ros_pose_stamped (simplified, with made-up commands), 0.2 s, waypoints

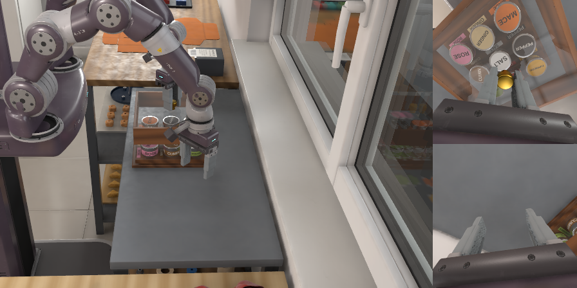R 468 -244 123, -1 2 -100, -70 71 2, 70. L 408 44 151, 1 0 -100, 70 71 1, 27. Base. Camera 376 -1296 893, 11 83 -55, 99 -9 6
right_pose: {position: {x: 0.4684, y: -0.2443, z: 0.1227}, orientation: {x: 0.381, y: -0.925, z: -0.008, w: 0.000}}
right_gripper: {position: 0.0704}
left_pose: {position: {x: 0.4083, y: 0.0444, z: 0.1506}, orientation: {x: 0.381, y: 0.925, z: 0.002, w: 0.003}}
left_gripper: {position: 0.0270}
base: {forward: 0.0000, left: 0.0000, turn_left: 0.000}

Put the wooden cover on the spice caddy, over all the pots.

right_pose: {position: {x: 0.4683, y: -0.2587, z: 0.1172}, orientation: {x: 0.381, y: -0.925, z: -0.004, w: 0.002}}
left_pose: {position: {x: 0.4034, y: 0.0317, z: 0.1454}, orientation: {x: 0.382, y: 0.924, z: -0.002, w: 0.003}}
left_gripper: {position: 0.0000}
base: {forward: 0.0001, left: 0.0000, turn_left: 0.000}
